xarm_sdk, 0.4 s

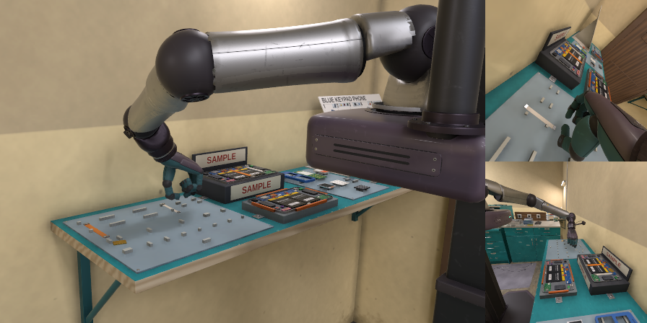R 582 70 32, -1 -1 -100, -2 -100 1, 4, tips 17 33 106, 18 61 108, 7 44 74, -10 40 66, -22 39 59. Base. Camera -255 677 355, 70 -68 -21, -69 -72 3
arm.set_servo_cartesian([581.7, 70.1, 32.4, 179.5, 0.3, -1.3])
arm.set_gripper_position(37)
arm.move_thumb(17.0, 33.1, 105.9)
arm.move_index(18.0, 60.8, 107.7)
arm.move_middle(6.5, 43.6, 74.4)
arm.move_ring(-9.7, 39.8, 65.8)
arm.move_little(-21.5, 38.9, 59.2)
base.move(0.0, 0.0, 0.0)

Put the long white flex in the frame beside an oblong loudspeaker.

arm.set_servo_cartesian([584.3, 79.5, 21.5, 179.8, 0.1, -5.1])
arm.set_gripper_position(38)
arm.move_thumb(17.0, 32.9, 106.0)
arm.move_index(17.6, 60.8, 107.7)
arm.move_middle(6.5, 43.7, 74.6)
arm.move_ring(-9.8, 39.9, 65.6)
arm.move_little(-21.2, 39.0, 58.9)
base.move(0.0, 0.1, 0.0)
